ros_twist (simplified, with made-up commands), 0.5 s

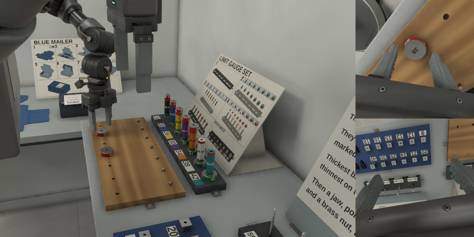R 312 -155 386, 0 0 -100, 0 100 0, 110. L 353 399 39, 0 0 -100, 91 42 0, 52. Base. Camera 172 -652 540, 37 83 -41, 92 -40 3

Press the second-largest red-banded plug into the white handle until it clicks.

right_twist: {linear: {x: 0.000, y: 0.000, z: 0.000}, angular: {x: 0.00, y: 0.00, z: 0.00}}
right_gripper: {position: 0.110}
left_twist: {linear: {x: 0.000, y: 0.000, z: -0.022}, angular: {x: 0.00, y: 0.00, z: 0.00}}
left_gripper: {position: 0.052}
cmd_vel: {linear: {x: 0.000, y: 0.000}, angular: {z: 0.000}}
